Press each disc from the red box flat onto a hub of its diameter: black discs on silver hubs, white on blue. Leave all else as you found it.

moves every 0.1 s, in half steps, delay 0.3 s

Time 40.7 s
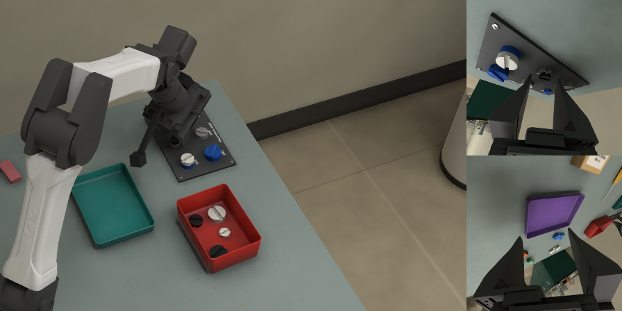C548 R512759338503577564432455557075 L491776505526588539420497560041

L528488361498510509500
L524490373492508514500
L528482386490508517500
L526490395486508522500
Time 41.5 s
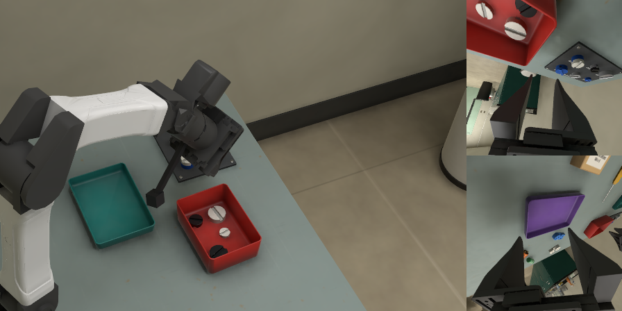C548 R512759338503577564432455557075 L507765472534585539432494573038

L507520488
hold
hold
hold
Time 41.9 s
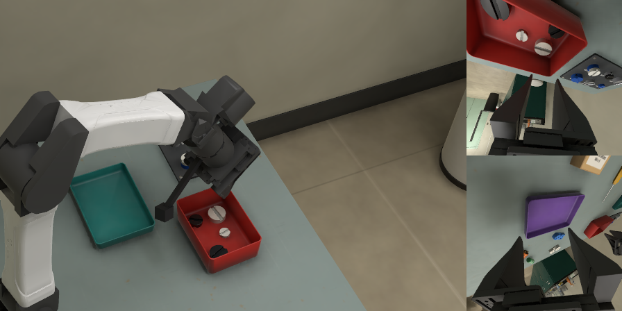C548 R512759338503577564432455557075 L511766464531589533437493577038

hold
L511526508506496499500
L518550513508494496500
L518570513
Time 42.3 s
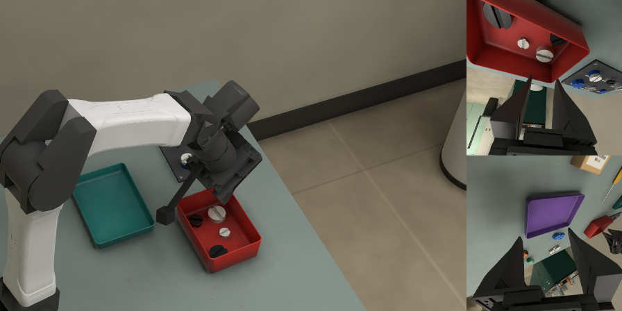C548 R512759338503577564432455557075 L510767463528591531436493577038

L511586506
L503582500502496501500
L501566498502498501500
L503548500503498502500
L501540498502498504500
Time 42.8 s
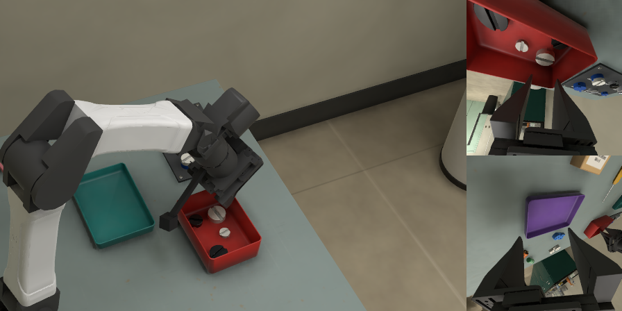C548 R512759338503577564432455557075 L511775464529590533436493576038

L500534497
hold
hold
hold
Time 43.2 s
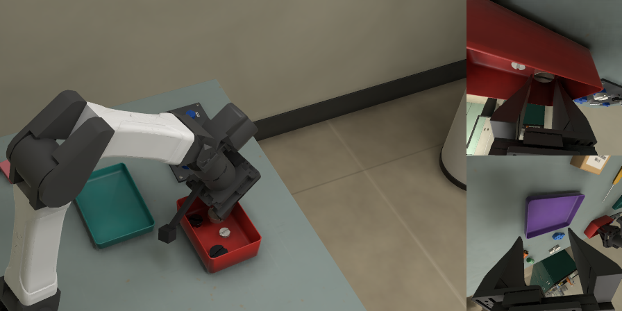C548 R512759338503577564432455557075 L511780464528590533436493576038

L497520498500498503488
hold
hold
hold
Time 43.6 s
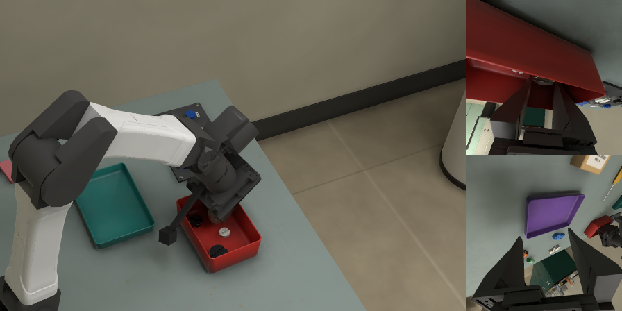C548 R512759338503577564432455557075 L511781463528590532436493576038

hold
L497520498500498503493
hold
L497520498500498503504
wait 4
L496474499503496500500
L495428504505492496500
L492384521513484490500
L495348544520474480500
L511348576530466470500
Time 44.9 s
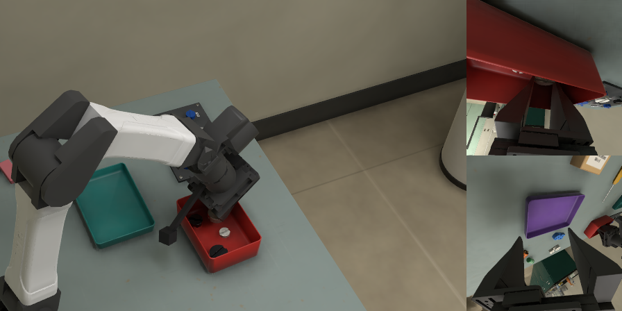C548 R512759338503577564432455557075 L511780463528590532436493576031

L516382596533456469500
L503442600526448479500
L493488597517444488500
L480516590508440496500
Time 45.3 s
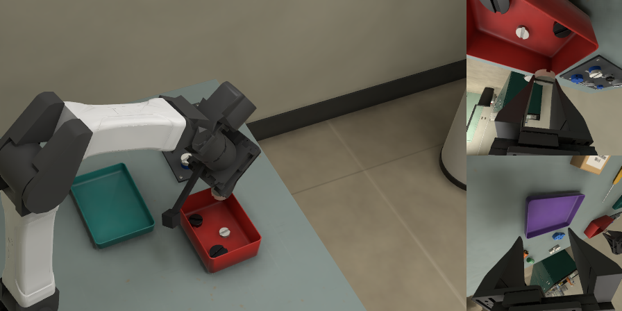C548 R512759338503577564432455557075 L512762470534584543428493569031

L471534586499438504500
L466540582493436510500
L467540578487438510500
L470538570482442511500
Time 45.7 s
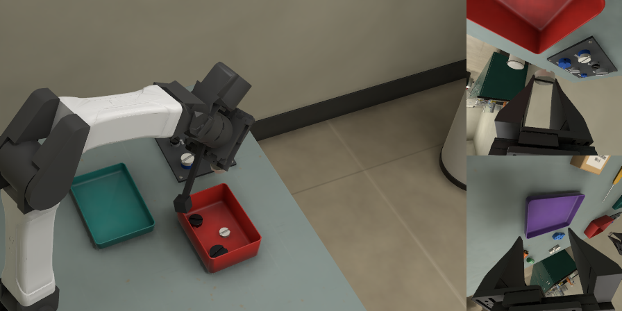C548 R512759338503577564432455557075 L510763480525581553414493550031

L473538563479448512500
L477538555479456512500
L480536547480464510500
L481534538
